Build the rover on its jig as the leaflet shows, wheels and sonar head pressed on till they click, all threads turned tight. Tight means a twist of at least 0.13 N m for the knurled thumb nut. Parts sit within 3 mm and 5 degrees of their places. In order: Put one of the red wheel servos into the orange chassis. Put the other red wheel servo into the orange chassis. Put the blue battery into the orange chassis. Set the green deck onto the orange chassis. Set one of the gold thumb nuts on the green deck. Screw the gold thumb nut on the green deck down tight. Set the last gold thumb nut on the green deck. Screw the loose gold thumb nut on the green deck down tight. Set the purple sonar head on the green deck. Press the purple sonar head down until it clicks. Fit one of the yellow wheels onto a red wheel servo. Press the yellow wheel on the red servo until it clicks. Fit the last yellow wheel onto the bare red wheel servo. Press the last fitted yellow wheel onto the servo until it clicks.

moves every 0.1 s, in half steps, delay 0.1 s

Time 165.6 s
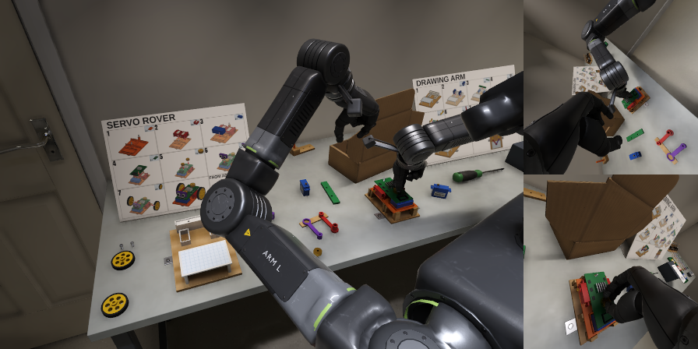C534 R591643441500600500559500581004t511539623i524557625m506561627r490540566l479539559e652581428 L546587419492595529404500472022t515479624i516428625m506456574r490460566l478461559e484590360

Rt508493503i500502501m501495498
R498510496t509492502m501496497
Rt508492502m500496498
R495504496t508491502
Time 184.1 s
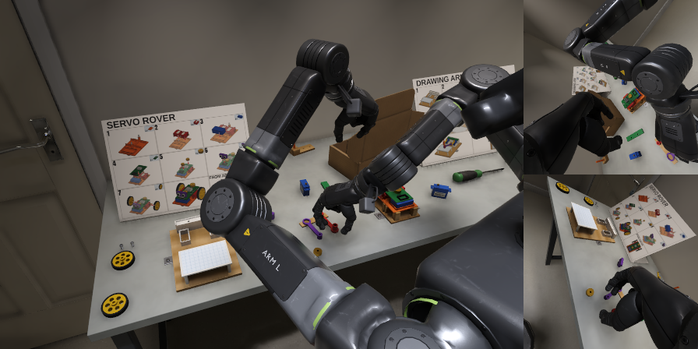C534 R533642398502600501417501556036t515521624i524573625m507572625r490540566l479539559e614572430 L546588419492595529404500472022t515479624i516428625m506456574r490460566l478461559e484590360

R455530483498516506500
R476520489
R495520494
R498508499500502500500
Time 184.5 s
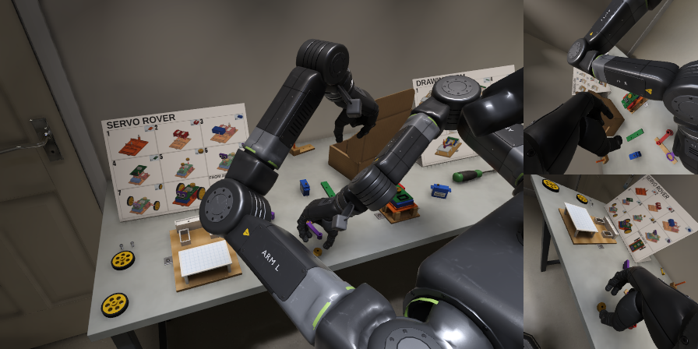C534 R526647396500600500421500562036t515521624i524573625m507572625r490540566l479539559e605576429 L546588419492595529404500472022t515479624i516428625m506456574r490460566l478461559e484590360

hold
R501500498500500500500
R501498498
hold
hold
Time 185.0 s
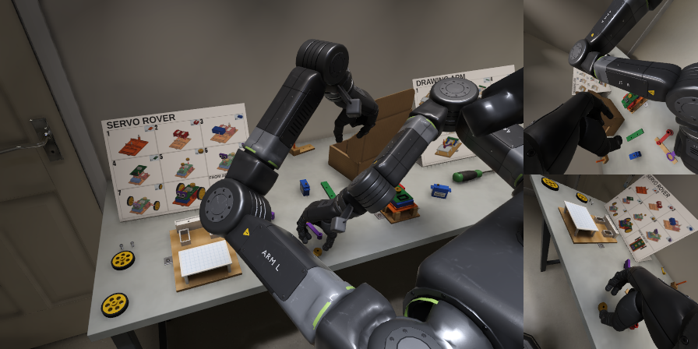C534 R526648396500600500421500562036t515521624i524573625m507572625r490540566l479539559e605576429 L546588419492595529404500472022t515479624i516428625m506456574r490460566l478461559e484590360

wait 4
R503498500
hold
hold
hold
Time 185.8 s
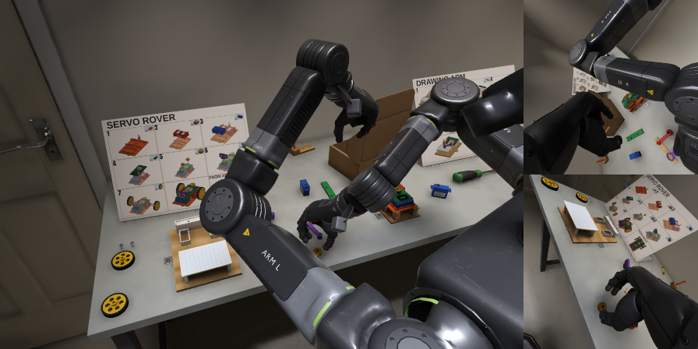C534 R527648396500600500422500562036t515521624i524573625m507572625r490540566l479539559e605576429 L546588419492595529404500472022t515479624i516428625m506456574r490460566l478461559e484590360

R502506501
R505516504
R508530509
R510536510
R508538509e504522505
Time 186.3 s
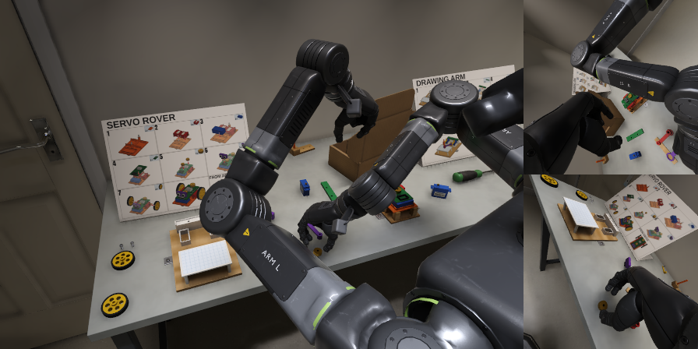C534 R528652398500600500421500562036t515521624i524573625m507572625r490540566l479539559e607580430 L546588419492595529404500472022t515479624i516428625m506456574r490460566l478461559e484590360

R506532505
R503522502
R501512498
hold
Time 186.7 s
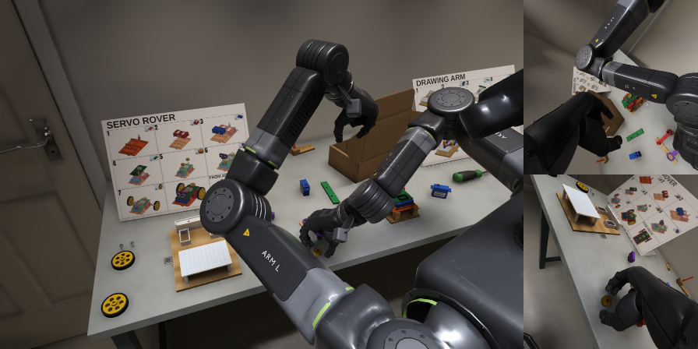C534 R528658399500600500421500562036t515521624i524573625m507572625r490540566l479539559e607583430 L546588419492595529404500472022t515479624i516428625m506456574r490460566l478461559e484590360

hold
R500498500
Rt500504500i500495500m500495500
hold
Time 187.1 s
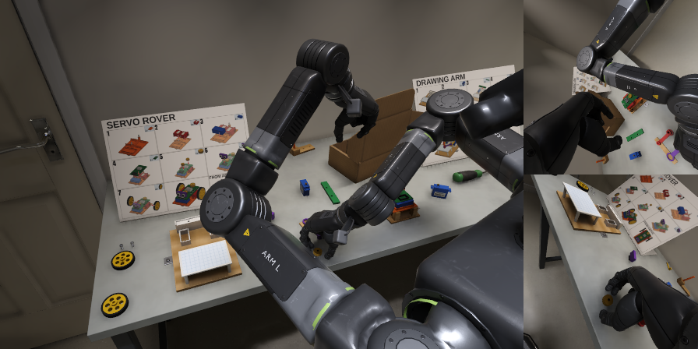C534 R529659399500600500421500562036t515521624i524572625m507572625r490540566l479539559e606584430 L546588419492595529404500472022t515479624i516428625m506456574r490460566l478461559e484590360

Ri500495500m500495500
Rt500504500i500495500m500495500
Ri500495500m500495500
Rt500504500i500495500m500495500
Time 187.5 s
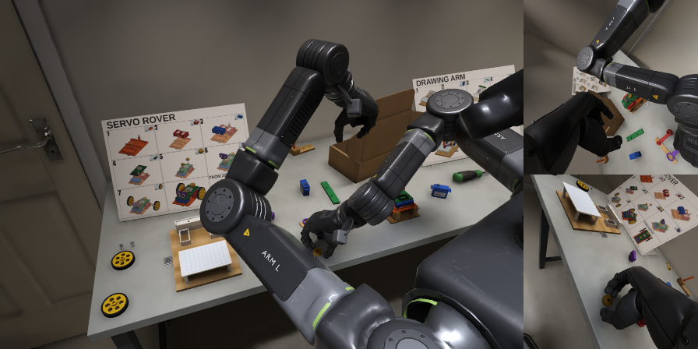C534 R529659399500600500422500562024t515526624i524565625m507565625r490540566l479539559e607584430 L546588419492595529404500472022t515479624i516428625m506456574r490460566l478461559e484590360

Rt500504500i500495500m500495500
Rt500504500i500495500m500495500
Rt500504500i500494500m500495500
Rt500503499i499498499m500498499r500500499
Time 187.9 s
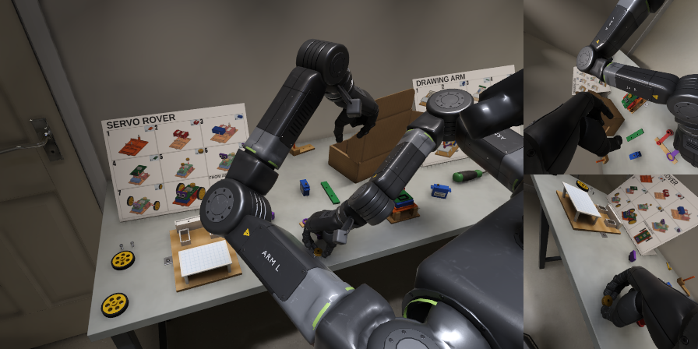C534 R529659399500600500422500562016t515529625i524560626m507560626r490540566l479539559e607584430 L546588419492595529404500472022t515479624i516428625m506456574r490460566l478461559e484590360

Rt501511497i498496498m499496498r500500498l500500499
Rt502519494i498493497m499493496r500500497l501500497
Rt502520493i498491497m499492496r500500497
Rt502520494i499489497m500491496r500500497l501501497
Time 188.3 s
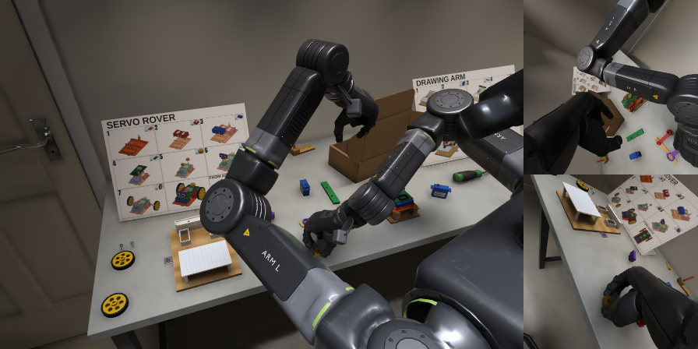C534 R529659399500600500422500562013t515531624i524560625m506559625r490540564l479539557e607584430 L546588419492595529404500472022t515479624i516428625m506456574r490460566l478461559e484590360

Rt502519494i498489496r500500497
Rr500500497l500500498
Rr500500497l500500498
hold
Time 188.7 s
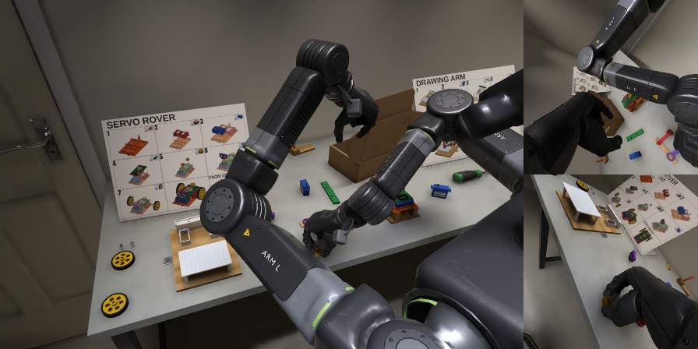C534 R529659399500600500422500562013t515531624i524559625m507559625r491540560l479540554e607584430 L546588419492595529404500472022t515479624i516428625m506456574r490460566l478461559e484590360

R500492497r500501497l500501498
R502482497
R506466492503500502500
R513452490505498504500r499501499l500501499
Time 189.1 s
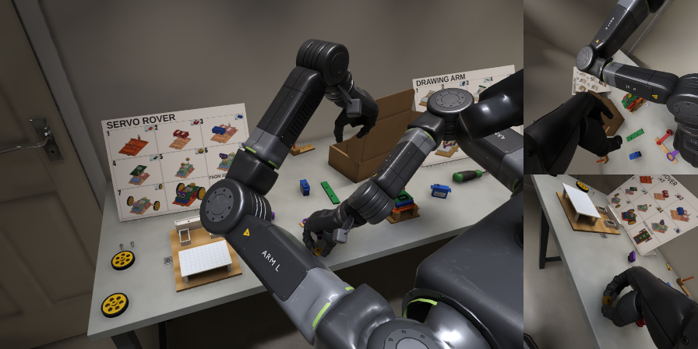C534 R529657399500600500422500562013t515531624i524559625m507559625r491541557l479541552e607582430 L546588419492595529404500472022t515479624i516428625m506456574r490460566l478461559e484590360

R526442489507494508500e536460502
R542438497507488510500
R560446517504480511500r500501499
R573458540501474506500
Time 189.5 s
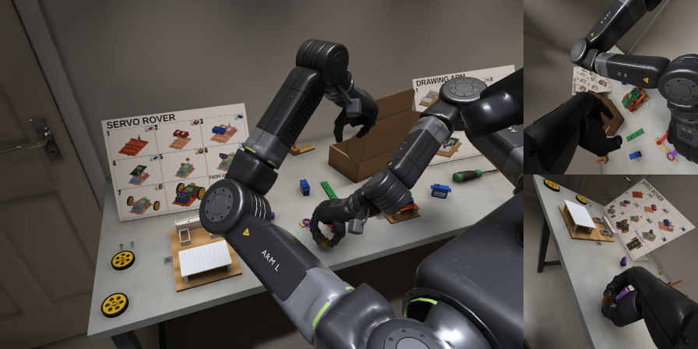C534 R535646398494600505418492557013t515531624i524559625m507559625r490541557l478542551e620575431 L546588419492595529404500472022t515479624i516428625m506456574r490460566l478461559e484590360

R580468563496470502500
R582472577494466501500e674492466
R578474579494466501500
R572472577494468501500
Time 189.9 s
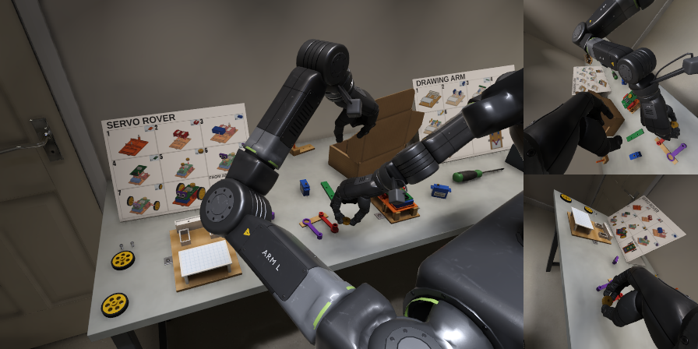C534 R551640412491600500408492538013t515531624i524559625m507559625r490542556l478542551e654574426 L546588419492595529404500472022t515479624i516428625m506456574r490460566l478461559e484590360

R567474573494470498500
R566476572496470499500
R569476572497468498500e562542471
R575474577495466496500e544540478
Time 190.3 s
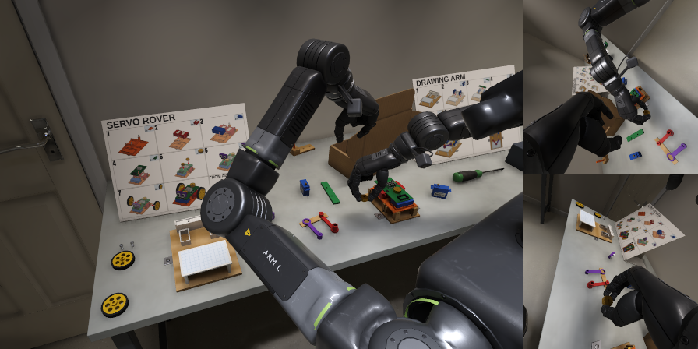C534 R565635427492600495402493519013t515531624i524559625m507559625r490542556l478542551e671579418 L546588419492595529404500472022t515479624i516428625m506456574r490460566l478461559e484590360

R578476579494464495500e528528486
R574476578497460498500e512514494
R566484572500458497500e494508508
R552496564505454496500e478502516
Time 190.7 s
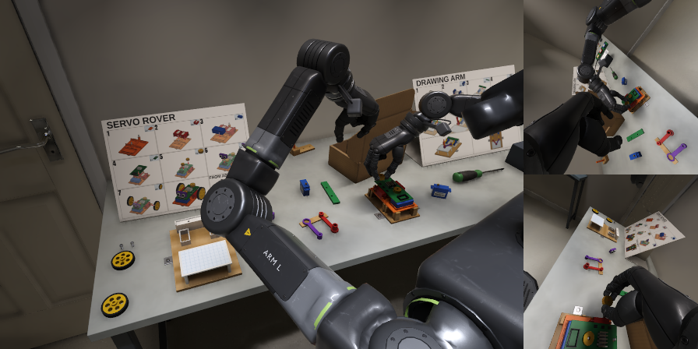C534 R581631444495599490400495494013t515531624i524559625m507559625r490542556l478542551e674583417 L546588419492595529404500472022t515479624i516428625m506456574r490460566l478461559e484590360

R536510552511452496500e466500522
R520522540515456496500
R508526526514464498500
R503526512510476500500
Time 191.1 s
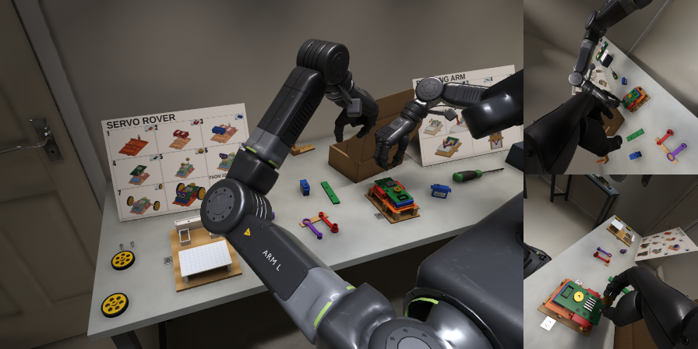C534 R588634455500600496407498464013t515531624i524559625m507559625r490542556l478542551e668583421 L546588419492595529404500472022t515479624i516428625m506456574r490460566l478461559e484590360

R500518503507488500500
R500512500
R500506497
hold
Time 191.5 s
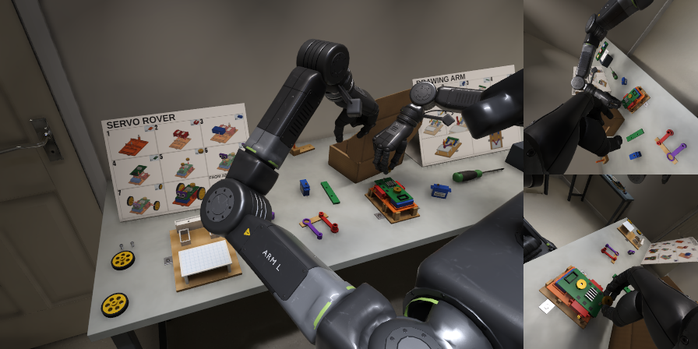C534 R588638456500600500410500456013t515531624i524559625m507559625r490542556l478542551e667584422 L546588419492595529404500472022t515479624i516428625m506456574r490460566l478461559e484590360

hold
hold
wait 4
Rt501519494i499490497r500501499
hold
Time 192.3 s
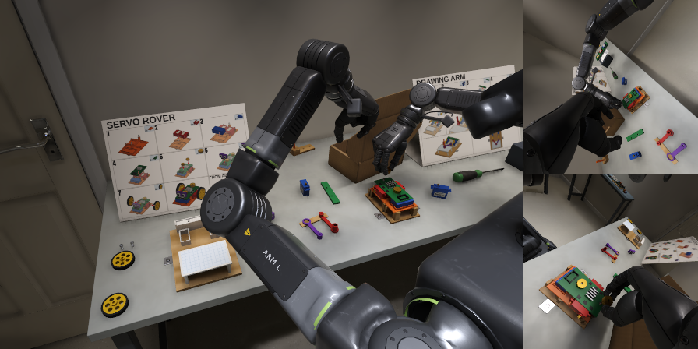C534 R588638456500600500410500456013t515531624i524559625m507559625r490542556l478542551e668585422 L546588419492595529404500472022t515479624i516428625m506456574r490460566l478461559e484590360

hold
R497496498
hold
hold
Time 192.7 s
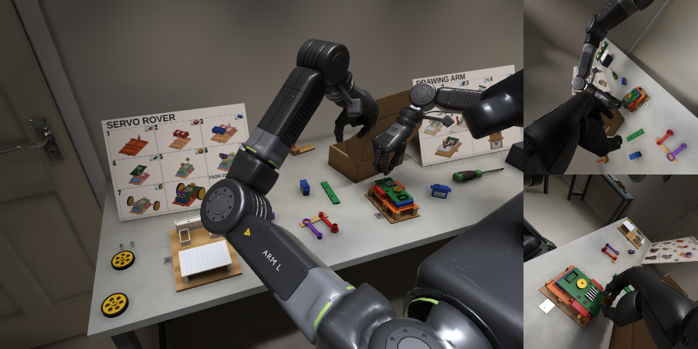C534 R588638456500600500410500456013t514531624i525559626m507559625r490543556l478542551e667584422 L546588419492595529404500472022t515479624i516428625m506456574r490460566l478461559e484590360

hold
R498500496502500494500
R496504495506500489500
R490508493508498483500t504519494m499490496
R488510493510498480500
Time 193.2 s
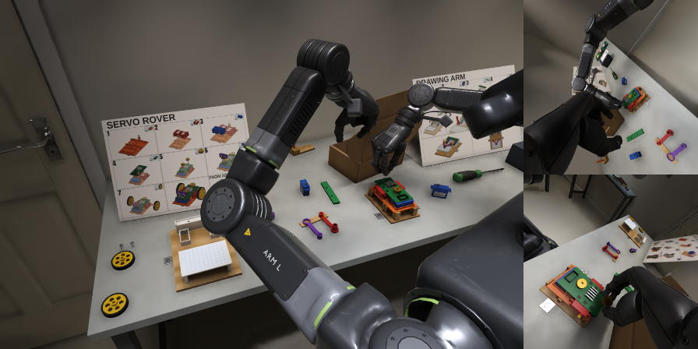C534 R587639456505600503410505456013t514531624i525559626m507559625r490543556l478542551e665583423 L546588419492595529404500472022t515479624i516428625m506456574r490460566l478461559e484590360

R489510494510500480500
R494508495506500485500
R496506495503500492500
R498504496502500497500e497494500
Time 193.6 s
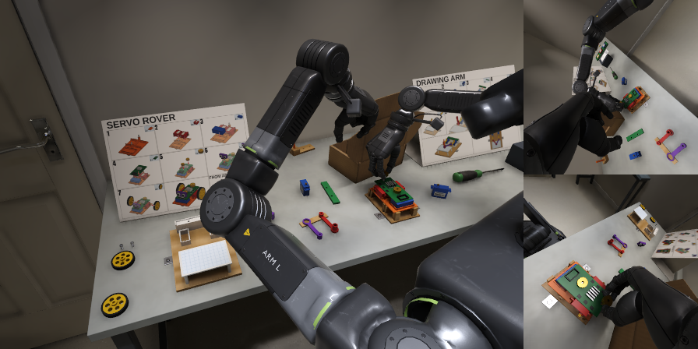C534 R586641456517598508412518456013t515531624i525559626m506559625r490543556l478542551e662582424 L546588419492595529404500472022t515479624i516428625m506456574r490460566l478461559e484590360

R500504497e497492500
R498502499e496500502
R500504497e499506502
R501502498e499504502
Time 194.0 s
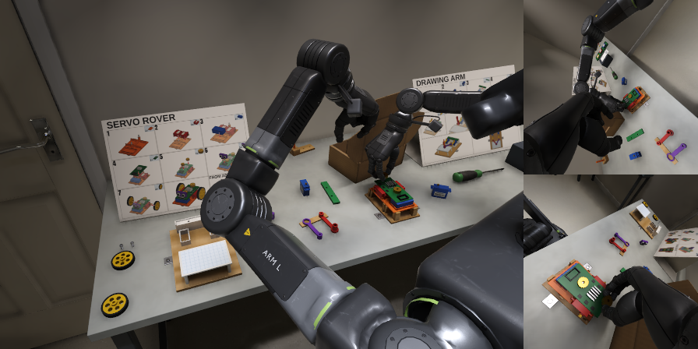C534 R586643456517598509412519456013t515531624i525559626m506559625r490543556l478542551e662581424 L546588419492595529404500472022t515479624i516428625m506456574r490460566l478461559e484590360

hold
R503498500
R504498498
R506498499499500502500
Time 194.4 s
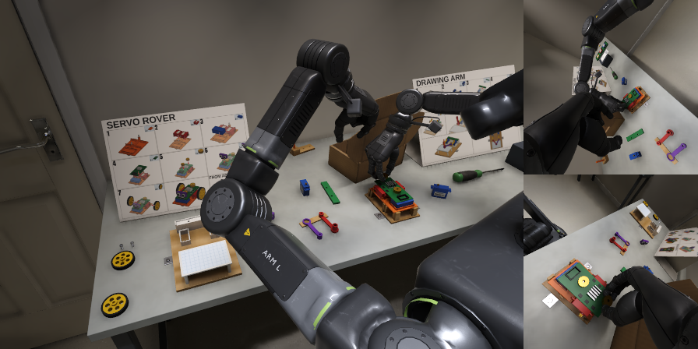C534 R586643456517598509412519456013t515531624i525559626m506559625r490543556l478542551e662582424 L546588419492595529404500472022t515479624i516428625m506456574r490460566l478461559e484590360

R506498499493500512500
R507498500489500524500
R507498500488500526500
R504500501490500520500
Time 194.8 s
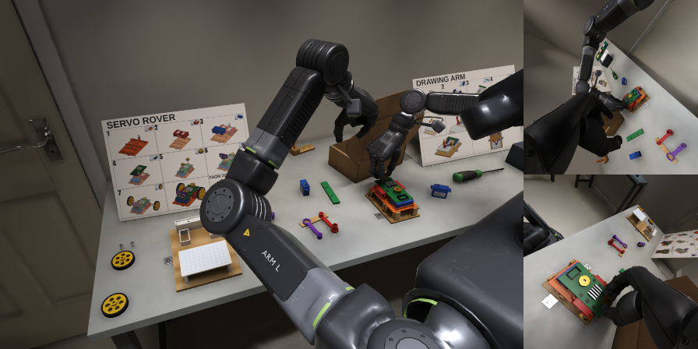C534 R587643456506600503411507455013t515531624i525559626m506559625r490543556l478542551e666585423 L546588419492595529404500472022t515479624i516428625m506456574r490460566l478461559e484590360

R501502498
R498502496
hold
hold
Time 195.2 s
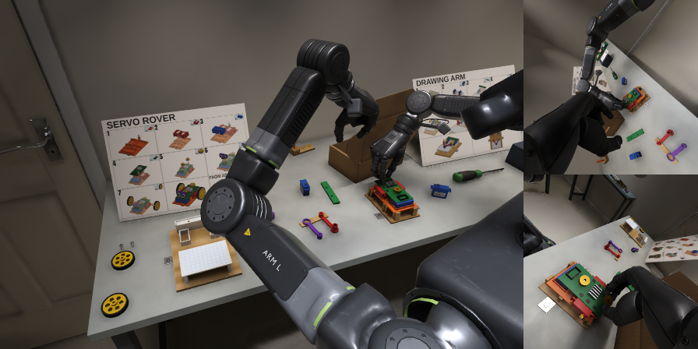C534 R587644456500600500411500455013t515531624i525559626m506559625r490543556l478542551e666586422 L546588419492595529404500472022t515479624i516428625m506456574r490460566l478461559e484590360

hold
R500498497500534500500t504529488i496485494m499486493r500500501
R500498497500568500500t505537482i495481491m499482490e549494469
R501496496502584501500i496480491r499500500
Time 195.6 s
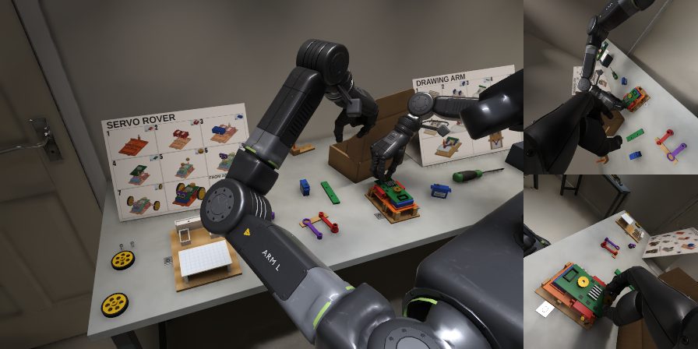C534 R587644456501600500403500476012t515532624i523559626m508559625r490543556l478542551e671586420 L546588419492595529404500472022t515479624i516428625m506456574r490460566l478461559e484590360

R500496497502586501500t506539481i496479491m497480490
R500496497500584500500t507539480m495479489
R498496496500578500500t508534484i496484493m496481490
R498496499502554501500t501516495i505489496m501493496
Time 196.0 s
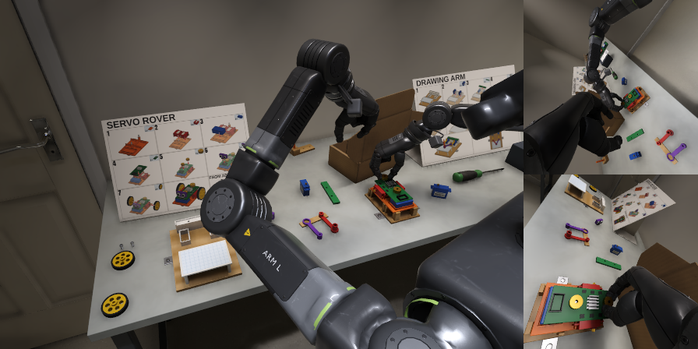C534 R587644456500600500406500533011t518532624i517560626m502555624r489543556l478542551e678585414 L546588419492595529404500472022t515479624i516428625m506456574r490460566l478461559e484590360

Rt494499500i508497499m506504501e505494496
R498496496500506500500t494498500i504498499m507507502
R498496496t496499500i501500500m503504501
Rt498499499i501501499m502503500
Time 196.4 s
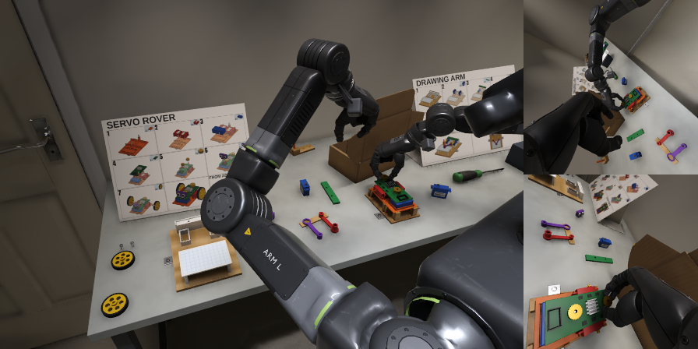C534 R587644456500600500410500544017t513529624i525560625m508561626r489543556l478542551e679585413 L546588419492595529404500472022t515479624i516428625m506456574r490460566l478461559e484590360

Rt499497500i500504500m502505500r500500501
Rt501494500i500508500m500508500r501498503l500499504
Rt502496500i499507500m498506499r501498506l500499503
Rt502499500i499504500m497502500r500500505l501498506
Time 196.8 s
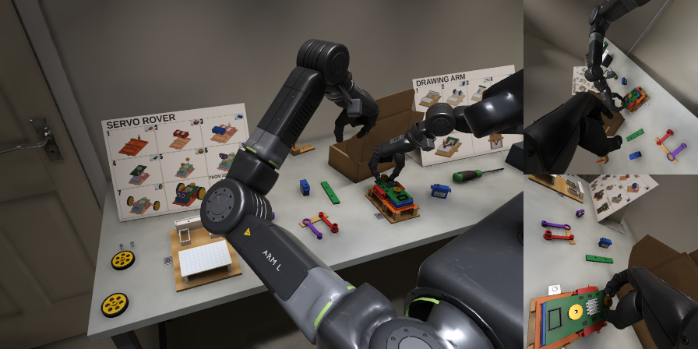C534 R587644456500600500410500543029t513524624i525567625m509569625r490541559l478541554e679585414 L546588419492595529404500472022t515479624i516428625m506456574r490460566l478461559e484590360

R500496497i499501500r500500503
R501486496r500500502l501499504
R501472496500498500500t501502500i499499500m499498500r500499504
R501472498500474500500t501508500i499493500m499494500
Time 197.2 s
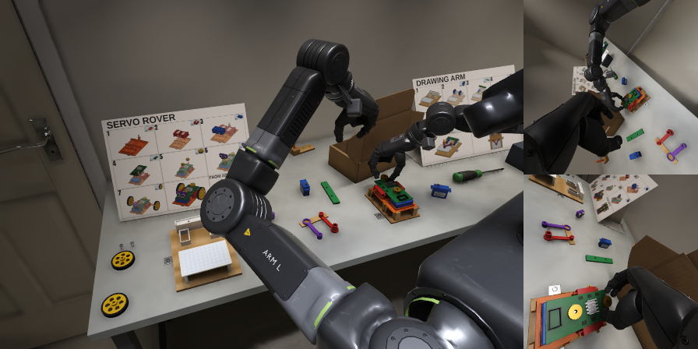C534 R587642456500600500410500543028t515525624i524567625m507568626r490541564l479539559e679584413 L546588419492595529404500472022t515479624i516428625m506456574r490460566l478461559e484590360

R501486498501444498500t500510500i500490500m500494500l500500501
R498496499500422500500t500504500i500495500m500494500
R498498499500414500500t500504500i500496500m500494500
R498496499500408500500t500503499m500497499
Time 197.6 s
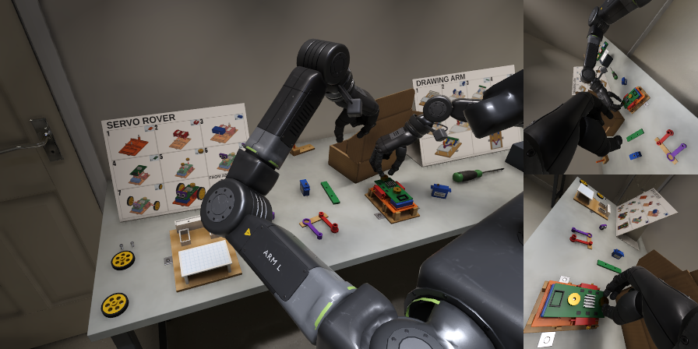C534 R587640456500600500400500497012t515533624i524560625m506560626r490540566l479539560e675585417 L546588419492595529404500472022t515479624i516428625m506456574r490460566l478461559e484590360

R498496499500406500500t502516495i499492497m500493496r500500498l500500498
R497496498499426502500t500501500i500499500m500499500r499500500l501500500
R498498496502460501500t501508498i499496499m500495499r500500499l500500499
R501502496t499494503i500503502m500502502r500500501l500500501
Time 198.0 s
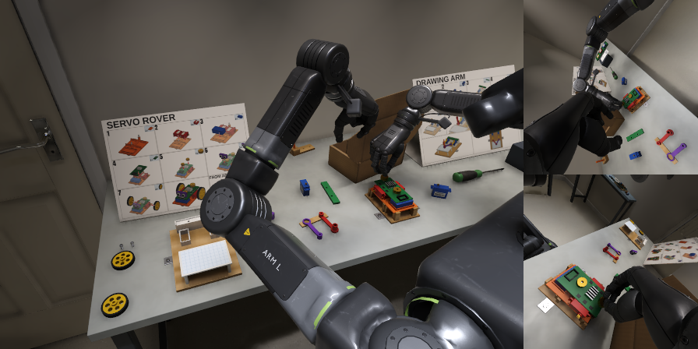C534 R587640456500600500413500450000t516540623i523555625m506556624r490540565l479539559e665586423 L546588419492595529404500472022t515479624i516428625m506456574r490460566l478461559e484590360

R502510497m500502501
R501514498500524500500t499494502i501503501
R501508498498568499500
R501504498500596500500e563494460
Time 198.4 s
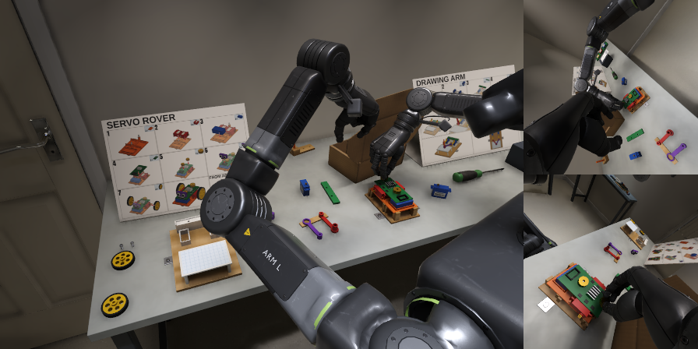C534 R587642456500600500406500466005t515537624i524557626m506556624r490540566l479539560e669587421 L546588419492595529404500472022t515479624i516428625m506456574r490460566l478461559e484590360

R501504498500598500500m500502501
R502506497500590500500
R501506496500586500500m500503502
R501504496500584500500t501498500
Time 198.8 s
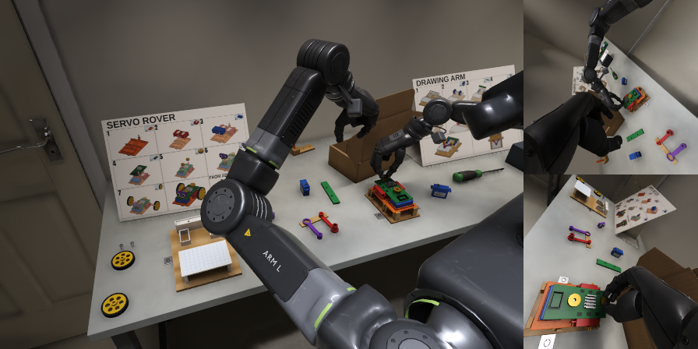C534 R587642456500600500405500530006t515537624i524558626m506557624r490540566l479539560e678586414 L546588419492595529404500472022t515479624i516428625m506456574r490460566l478461559e484590360

R501504496500582500500e506492495
R499506494498584499500
R498504496500586500500m500503503e479484514
R498504496500590500500
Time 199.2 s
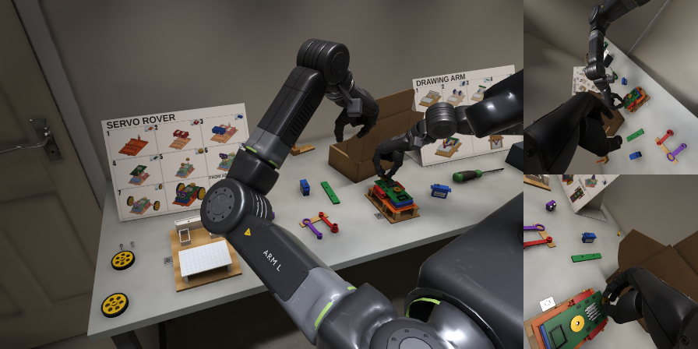C534 R587642456500600500437500577008t515535624i524558626m506557624r490540566l479539560e678583414 L546588419492595529404500472022t515479624i516428625m506456574r490460566l478461559e484590360

R500506497500598500500t500501500m500503503e446472535
R501506496500608500500
R501506496498614499500m500504502
R498506496498618499500e391478551
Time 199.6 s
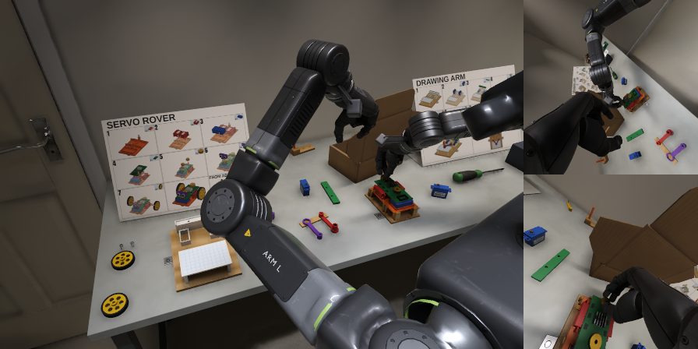C534 R587641456499600500504500600007t515536624i524558626m506557625r490540566l479539560e664578423 L546588419492595529404500472022t515479624i516428625m506456574r490460566l478461559e484590360

R498506496498620499500
R499506494501620498500e391488535
R499506494501584498500m501503502
R499506494500540500500
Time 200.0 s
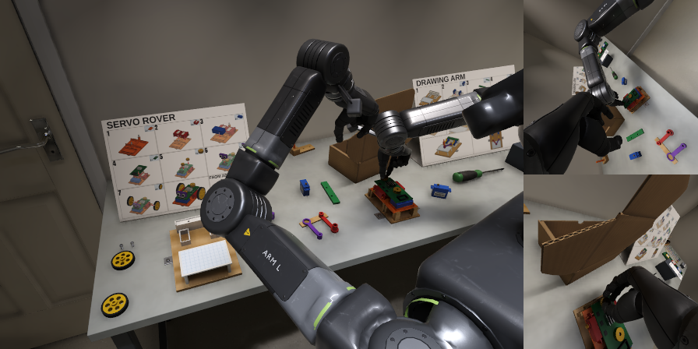C534 R586641456500600501571499570008t516536624i524558626m506559625r490540566l479539560e644575429 L546588419492595529404500472022t515479624i516428625m506456574r490460566l478461559e484590360

hold
Rm500502502
hold
Rm500502502
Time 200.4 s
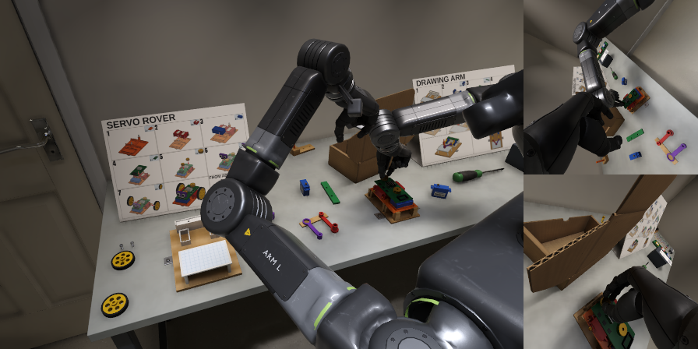C534 R587641456500600501574500567008t515536624i524558626m507559625r490540566l479539560e643575429 L546588419492595529404500472022t515479624i516428625m506456574r490460566l478461559e484590360

R499502494
R499494494m500501502
R501490496500482500500
R500490497500440500500
R502494497500402500500m500499499
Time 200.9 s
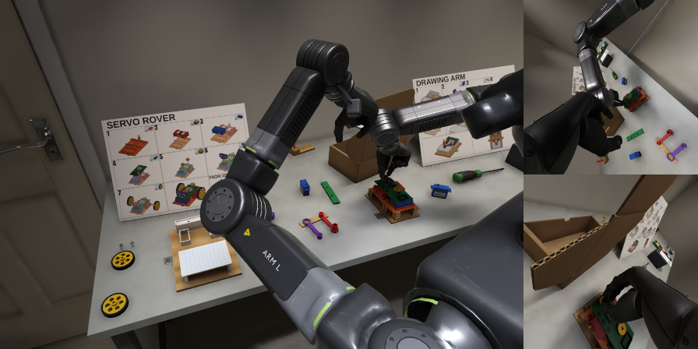C534 R586641456500600500567500574008t515536624i524558626m507560627r490540566l479539560e647575428 L546588419492595529404500472022t515479624i516428625m506456574r490460566l478461559e484590360

R502496497500384500500m500498498e606510462
R501496496500382500500
R500496497499382502500
R500496497500388503500
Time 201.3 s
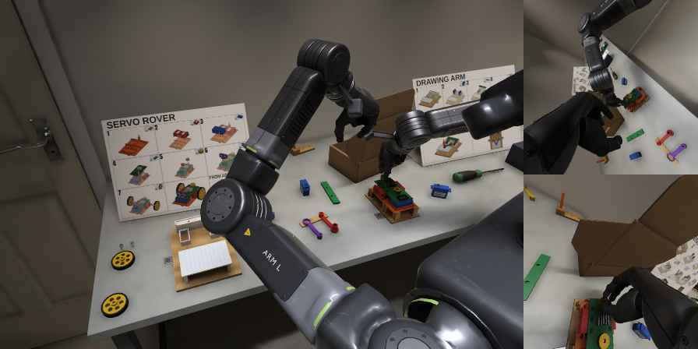C534 R587640456501600499495501600007t515536624i524558626m507558625r490540566l479539560e668579420 L547588419492595529404500472022t515479624i516428625m506456574r490460566l478461559e484590360

R500496500500398503500e567526455
R500496500502408501500
R498496499500414503500
R500498497499416502500
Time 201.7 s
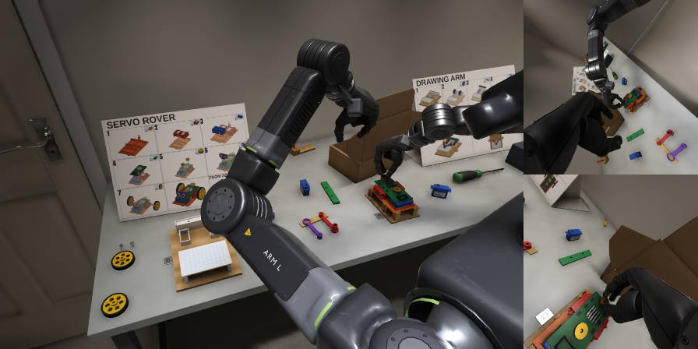C534 R587640456501600500431501573007t515536624i524558626m507558625r490540566l479539560e679584414 L546588419492595529404500472022t515479624i516428625m506456574r490460566l478461559e484590360

R500498500500418500500
R500498500502418501500
R500496500502418501500
R498496499502416501500e469516524
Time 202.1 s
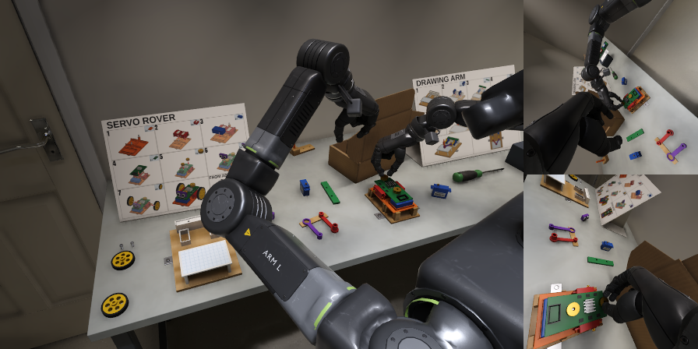C534 R587640456501600500403501524007t515536624i524558626m507558625r490540566l479539560e677585415 L546588419492595529404500472022t515479624i516428625m506456574r490460566l478461559e484590360

R498496499500404500500
R500498497500392500500
R497504498499414502500
R498512496
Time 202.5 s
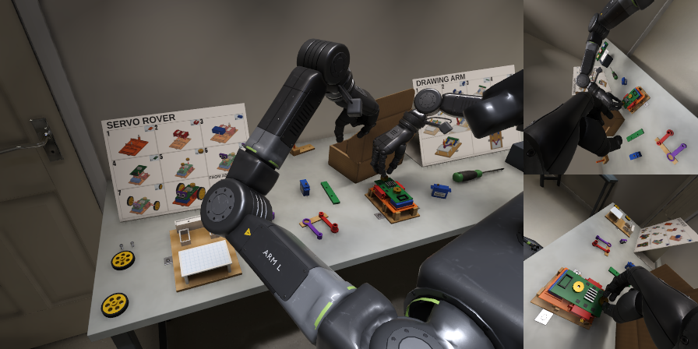C534 R587640456500600500409500458007t515536624i524558626m507558625r490540566l479539560e666588423 L546588419492595529404500472022t515479624i516428625m506456574r490460566l478461559e484590360

R501512496500524500500
R504506495501578498500
R505506496501602498500
R502506497500598500500
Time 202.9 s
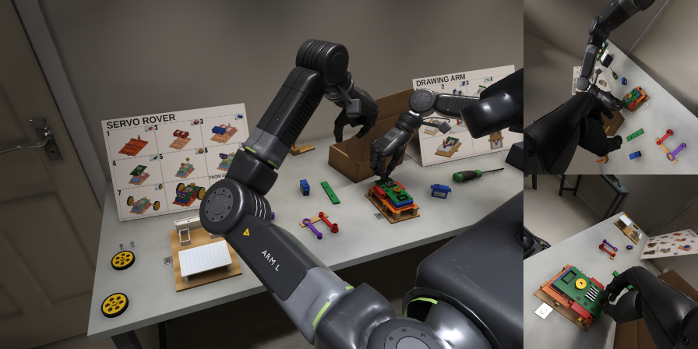C534 R587642456500600500402500480007t515536624i524558626m507558625r490540566l479539560e674588418 L546588419492595529404500472022t515479624i516428625m506456574r490460566l478461559e484590360

R501506498500590500500m499500501e540490470
R501506496500586500500
R501506496501584498500
R501506496500584500500
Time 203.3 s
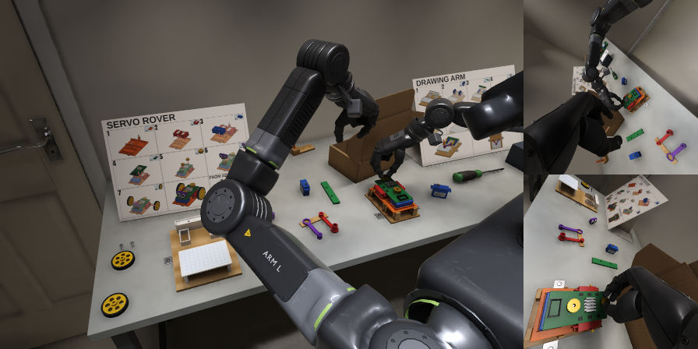C534 R587642456500600500409500541007t515536624i524558626m506558624r490540566l479539560e679587413 L546588419492595529404500472022t515479624i516428625m506456574r490460566l478461559e484590360

R501506496500586500500m500501502
R501504496500590500500e478484519
R499506494500594500500t499500500m501501502
R499506494500602500500
